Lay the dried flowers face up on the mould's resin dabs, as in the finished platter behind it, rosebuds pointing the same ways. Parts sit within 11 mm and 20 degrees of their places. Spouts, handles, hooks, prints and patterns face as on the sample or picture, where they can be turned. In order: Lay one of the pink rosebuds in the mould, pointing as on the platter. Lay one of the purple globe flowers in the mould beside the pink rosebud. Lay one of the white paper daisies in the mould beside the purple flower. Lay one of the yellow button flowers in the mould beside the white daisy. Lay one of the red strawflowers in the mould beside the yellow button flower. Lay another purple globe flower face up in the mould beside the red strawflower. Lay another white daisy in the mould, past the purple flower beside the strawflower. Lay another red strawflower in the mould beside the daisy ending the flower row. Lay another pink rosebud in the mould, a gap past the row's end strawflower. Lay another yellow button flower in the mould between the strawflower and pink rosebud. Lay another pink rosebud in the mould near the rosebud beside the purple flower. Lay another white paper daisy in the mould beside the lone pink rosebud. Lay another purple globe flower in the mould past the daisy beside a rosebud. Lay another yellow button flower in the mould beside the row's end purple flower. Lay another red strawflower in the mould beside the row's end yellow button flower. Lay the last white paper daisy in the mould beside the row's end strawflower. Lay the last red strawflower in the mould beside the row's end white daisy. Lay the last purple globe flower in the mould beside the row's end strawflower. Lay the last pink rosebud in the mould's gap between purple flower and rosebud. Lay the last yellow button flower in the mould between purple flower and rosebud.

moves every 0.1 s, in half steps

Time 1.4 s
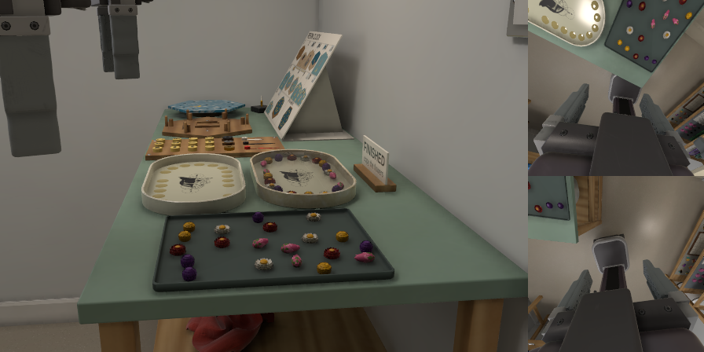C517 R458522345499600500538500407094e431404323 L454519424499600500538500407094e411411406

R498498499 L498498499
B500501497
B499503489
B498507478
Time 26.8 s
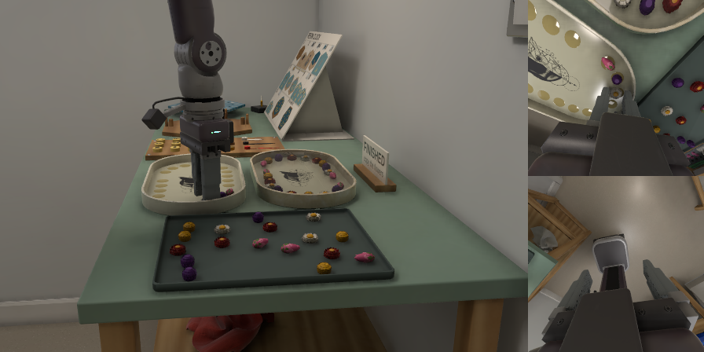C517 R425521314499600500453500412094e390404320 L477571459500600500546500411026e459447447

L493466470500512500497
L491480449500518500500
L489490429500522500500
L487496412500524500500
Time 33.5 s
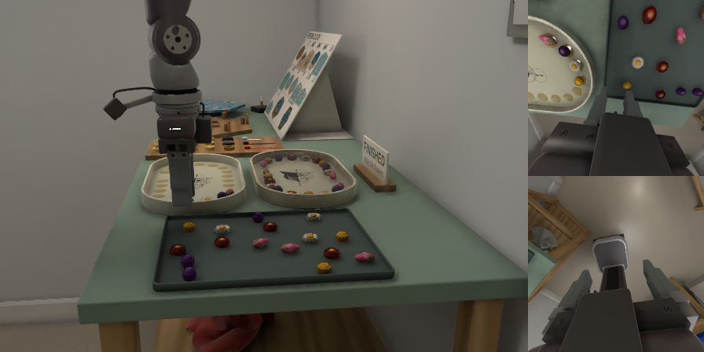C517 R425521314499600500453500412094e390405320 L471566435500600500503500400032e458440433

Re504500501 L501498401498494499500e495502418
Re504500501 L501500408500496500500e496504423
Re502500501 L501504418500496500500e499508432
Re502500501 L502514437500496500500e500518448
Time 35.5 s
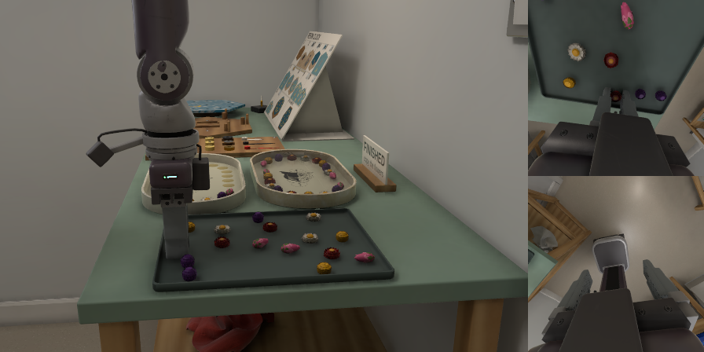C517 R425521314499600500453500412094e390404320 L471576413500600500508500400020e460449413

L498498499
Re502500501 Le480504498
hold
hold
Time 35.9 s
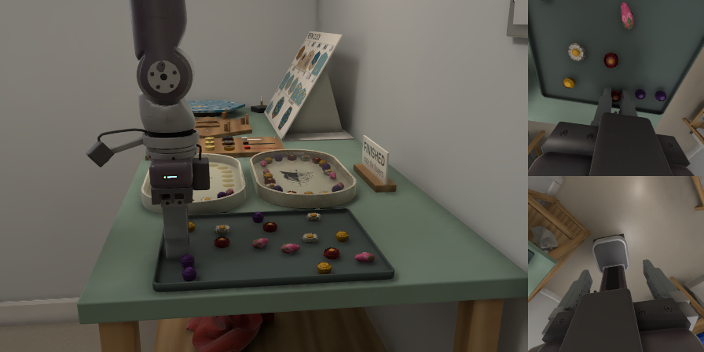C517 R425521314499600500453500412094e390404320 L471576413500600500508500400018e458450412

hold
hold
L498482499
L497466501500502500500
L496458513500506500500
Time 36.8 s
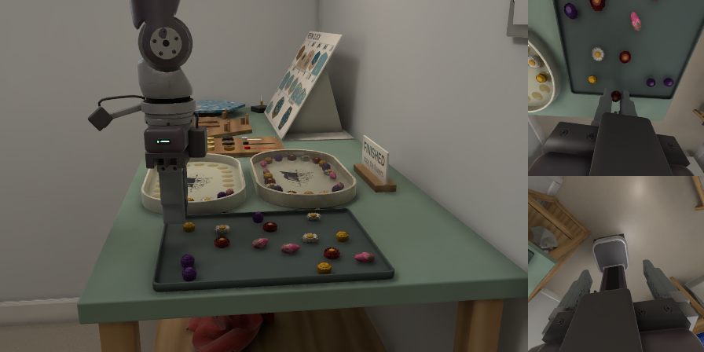C517 R425521314499600500453500412094e390404320 L470567423500600499494499400018e453442420

L480496601502530501500
L479500604502532501500
L479500604502532501500
L481500597503530499500
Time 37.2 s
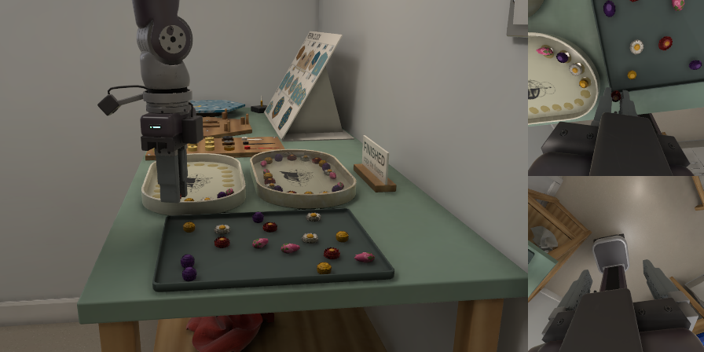C517 R425521314499600500453500412094e390404320 L466567443500600499472499404018e449442435

L482502587503528499500
L485508565502526501500
L490512545504524501500
L494510523502516501500
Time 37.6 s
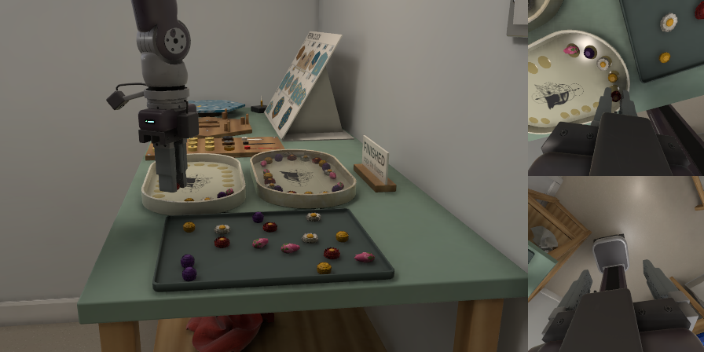C517 R425521314499600500453500412094e390404320 L464568458500600499454499411018e446444445

L495506509
hold
L498500499
hold
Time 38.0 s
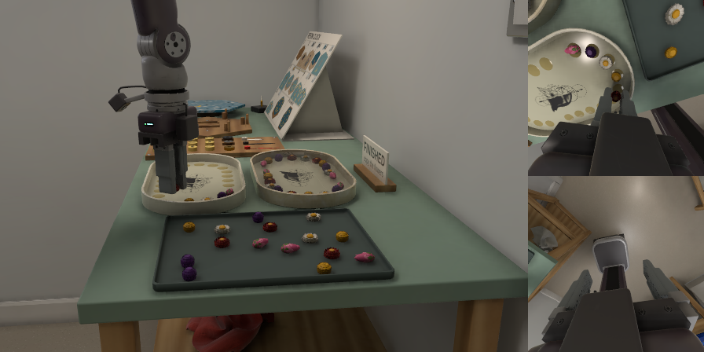C517 R425521314499600500453500412094e390404320 L463569459500600499451499413018e446445446

hold
L499512497
L499524497
L497526497
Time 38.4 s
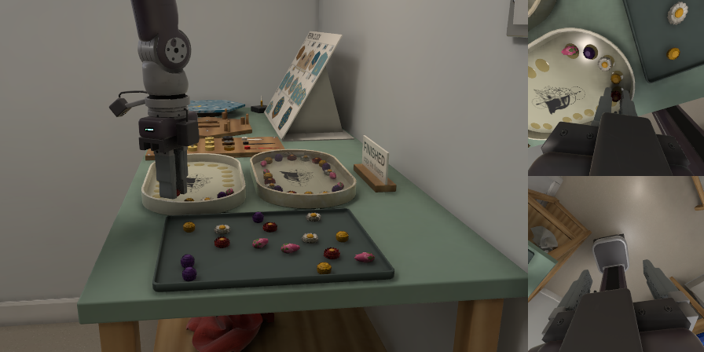C517 R425521314499600500453500412094e390404320 L464572459500600499451499413018e447448446

L499518497
L498510499
L498504499502500501507
hold
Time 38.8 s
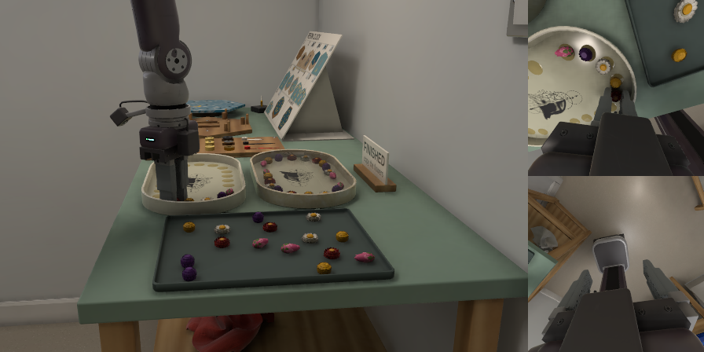C517 R425521314499600500453500412094e390404320 L464575459500600499451499413018e448450447

hold
L498498499
hold
hold
L498476499
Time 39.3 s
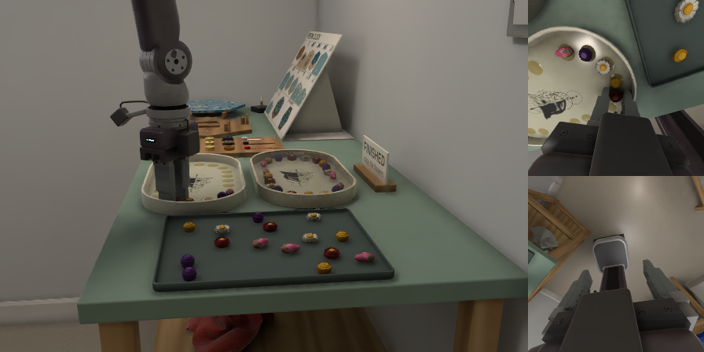C517 R425521314499600500453500412094e390404320 L464575459499600500451500413025e448451447

L497458497501502498500
L501458485501504498500
L503468472500508500503
L510478451497514501500
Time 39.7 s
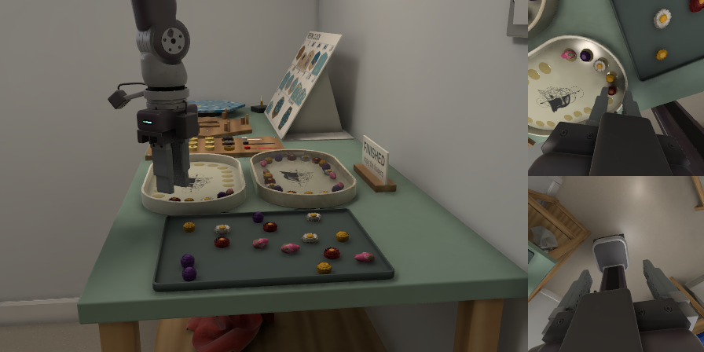C517 R425521314499600500453500412094e390404320 L464567455500600501448501415028e447444443

L515488429498518499500
L518496413500520500500
L519498403500520500500
L521498397498520499500
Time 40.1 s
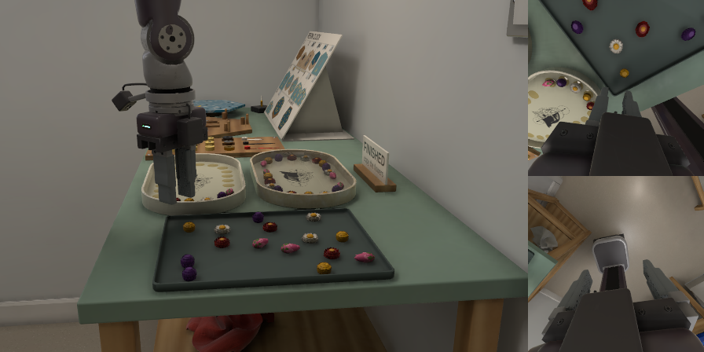C517 R425521314499600500453500412094e390404320 L469566437500600501436500423028e451441432

L520500395498520499500
L519498397498520499500
L521498397498520499500
L518502405498520499500
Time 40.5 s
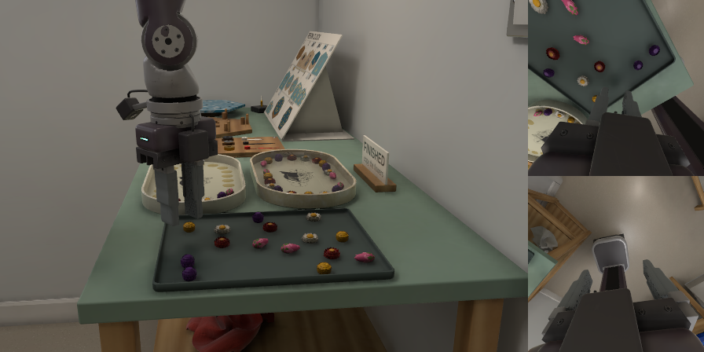C517 R425521314499600500453500412094e390404320 L473566416500600501426500433028e455441416

L515506415498520499500
L513514435498518499500
L509522454498514499500
L504518474498508499500
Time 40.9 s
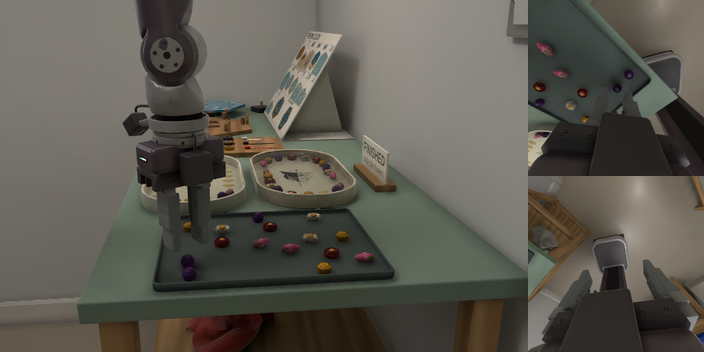C517 R425521314499600500453500412094e390404320 L475570404500600500419500442028e457444406

L499510489
L499502497500502500500
L498500499
hold
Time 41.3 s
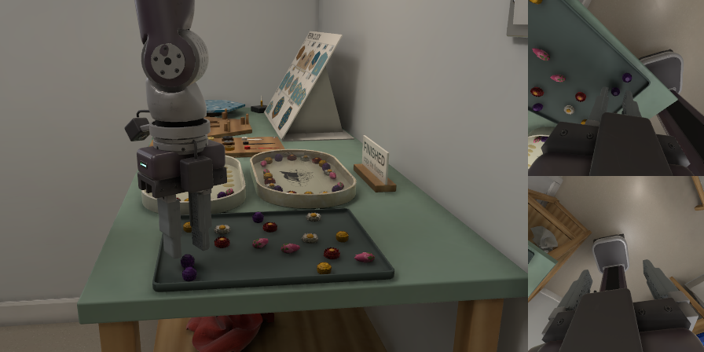C517 R425521314499600500453500412094e390404320 L476571403500600500418500443028e458446405

hold
L497512501
L497524501
L497524501
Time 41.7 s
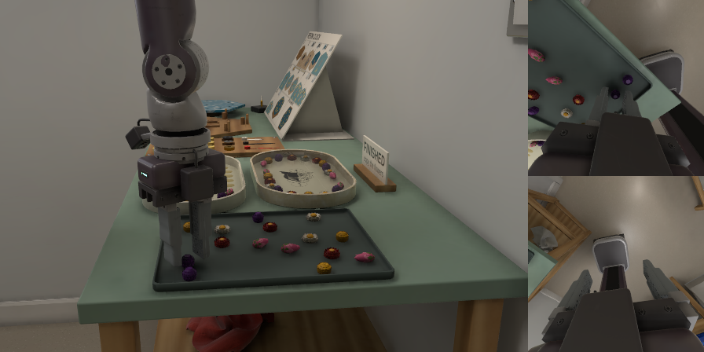C517 R425521314499600500453500412094e390404320 L476574403500600500418500443028e459448405

L498516499
hold
L498500499
hold
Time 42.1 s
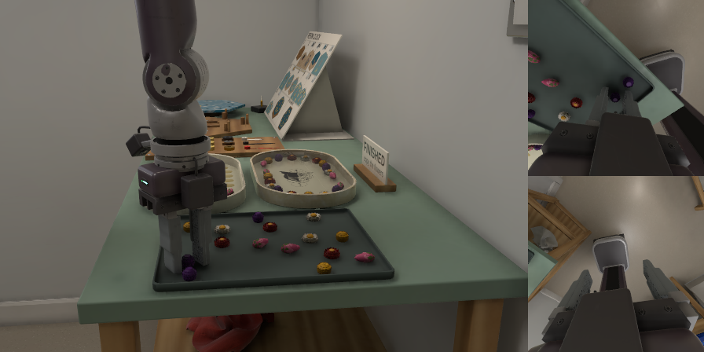C517 R425521314499600500453500412094e390404320 L476576403500600500418500443028e460450405

L498498499500500500486
hold
hold
hold
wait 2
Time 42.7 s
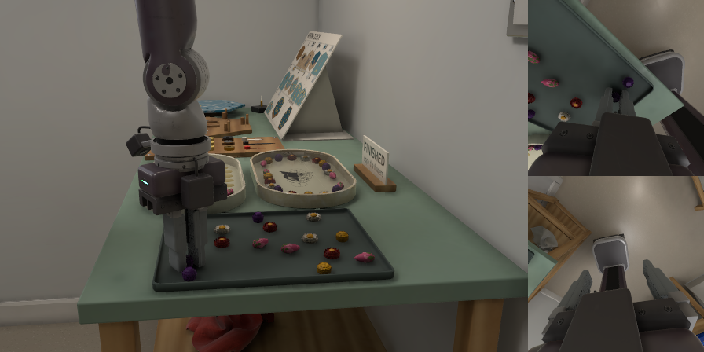C517 R425521314499600500453500412094e390404320 L476576403500600500418500443015e460450405

L497482501
L499466504
L494458513
L489462528
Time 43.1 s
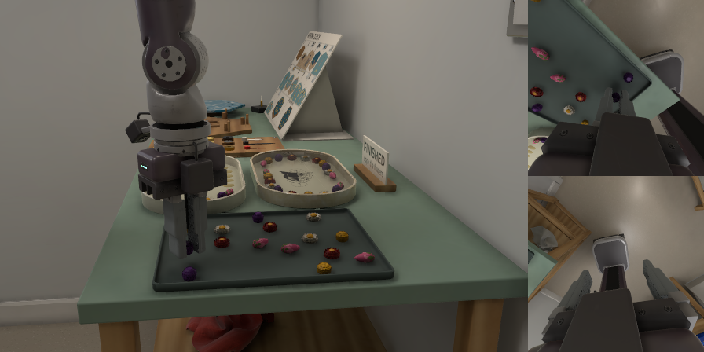C517 R425521314499600500453500412094e390404320 L475570404500600500418500443015e458445406

L481472553500502500500
L476484574
Re502500501 L471492594e479494571
L470496606
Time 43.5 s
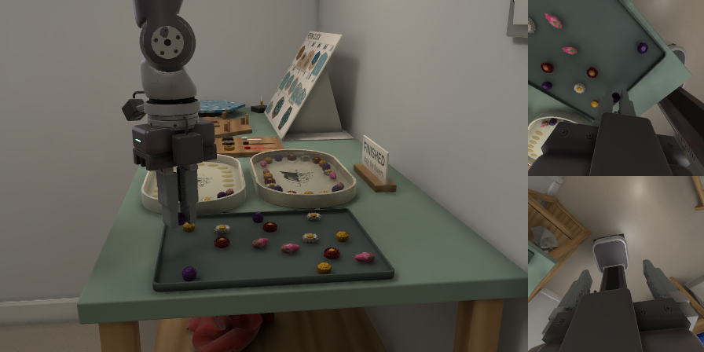C517 R425521314499600500453500412094e390404320 L471566419500600499417500444015e454441417

L464500610502502501500
L463500612
L464500610502502501500
L465498608
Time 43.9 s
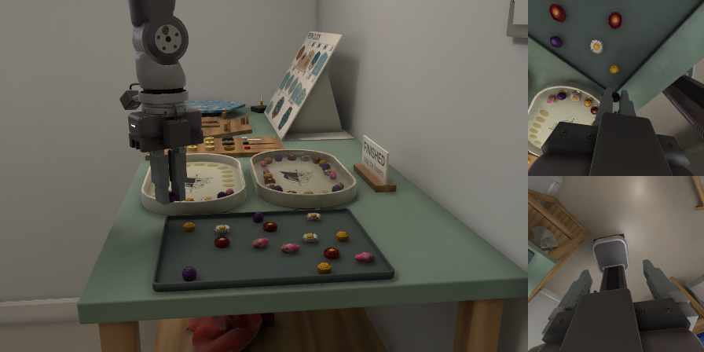C517 R425521314499600500453500412094e391404320 L465567441500600499417499445015e449441434

L466500603502502501500
L470502591
L477508570
L484512548504502499500
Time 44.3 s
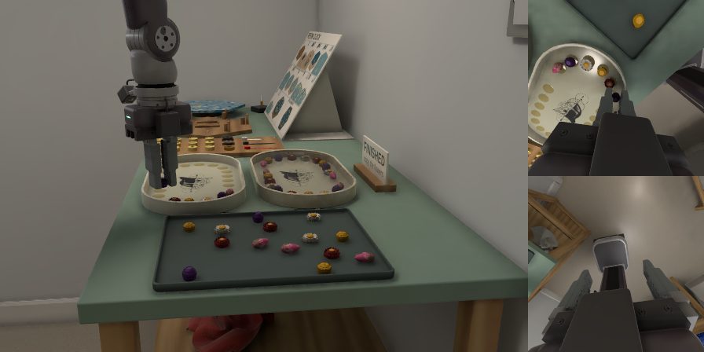C517 R425521314499600500453500412094e391404320 L459567460500600499416499446015e443443447

L490510524
L495506509
L497502503500500500500
hold
